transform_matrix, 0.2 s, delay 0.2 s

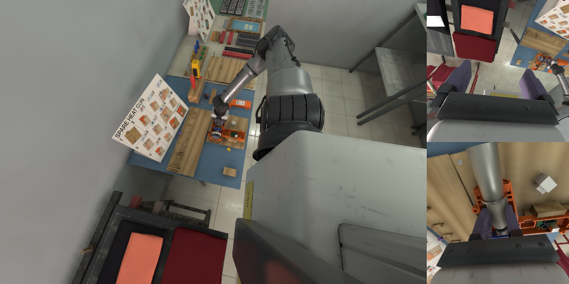R 211 -509 918, -1 0 -100, -100 5 1, 29. L 454 118 1521, 0 0 -100, 0 -100 0, 94. Base. Head -80 69. Camera 170 -55 1711, 6 -36 -93, -98 -17 0
right matrix: -0.048 -0.999 -0.008 0.211 -0.999 0.048 -0.003 -0.509 0.003 0.008 -1.000 0.918; gripper: 0.029
left matrix: 1.000 0.000 0.000 0.454 0.000 -1.000 0.000 0.118 0.000 0.000 -1.000 1.521; gripper: 0.094
base: 0.000 0.000 0.000
head: -1.396 1.198

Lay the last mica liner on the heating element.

right matrix: -0.049 -0.999 -0.008 0.211 -0.999 0.049 -0.003 -0.509 0.003 0.008 -1.000 0.919; gripper: 0.044
head: -1.394 1.198
